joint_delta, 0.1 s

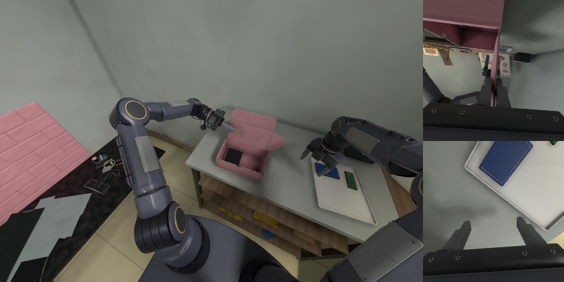R joints -12 35 -12 80 -14 67 49, 537 -218 83, 0 0 -100, -66 -75 0, 84. L joints 36 43 33 79 33 75 71, 534 152 154, 1 -96 -27, 100 2 -4, 7. Torso joints 385. Base. Camera 44 35 617, 60 29 -75, 43 -90 0

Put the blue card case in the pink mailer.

R527535463436533510594500 L500500500500501500500498 B500500500
